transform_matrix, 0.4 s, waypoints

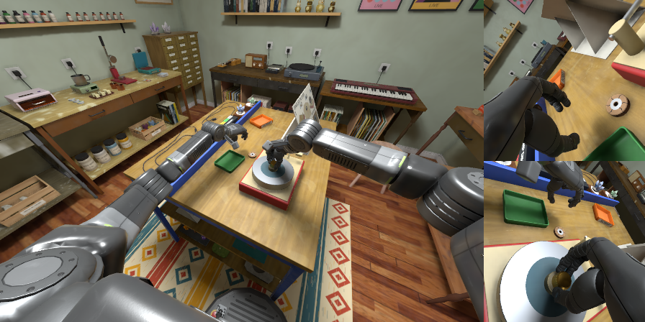R 542 71 131, 0 0 -100, 79 61 0, 21, tips 15 29 124, 24 64 125, 6 66 125, -10 40 61, -21 40 56. L 695 275 86, 41 3 -91, -84 41 -36, 43, tips 15 -18 124, 24 -76 126, 6 -76 125, -10 -40 66, -21 -40 59. Base. Camera 60 31 576, 69 25 -68, 34 -94 0
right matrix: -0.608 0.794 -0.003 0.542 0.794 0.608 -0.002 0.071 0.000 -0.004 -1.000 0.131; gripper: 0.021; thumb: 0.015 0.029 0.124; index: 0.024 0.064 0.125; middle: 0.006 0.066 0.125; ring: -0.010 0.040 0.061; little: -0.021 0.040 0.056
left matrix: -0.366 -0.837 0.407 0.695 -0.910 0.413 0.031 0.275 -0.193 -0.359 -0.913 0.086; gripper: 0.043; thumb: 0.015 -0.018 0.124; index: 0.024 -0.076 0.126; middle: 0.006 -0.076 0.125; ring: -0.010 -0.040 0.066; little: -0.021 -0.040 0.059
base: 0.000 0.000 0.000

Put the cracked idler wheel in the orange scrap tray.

right matrix: 0.209 0.978 0.001 0.542 0.978 -0.209 0.001 0.072 0.001 0.001 -1.000 0.130; gripper: 0.006; thumb: 0.016 0.041 0.121; index: 0.023 0.057 0.123; middle: 0.006 0.059 0.123; ring: -0.010 0.041 0.057; little: -0.021 0.041 0.053
left matrix: -0.366 -0.837 0.407 0.695 -0.910 0.413 0.031 0.275 -0.194 -0.359 -0.913 0.087; little: -0.022 -0.040 0.059
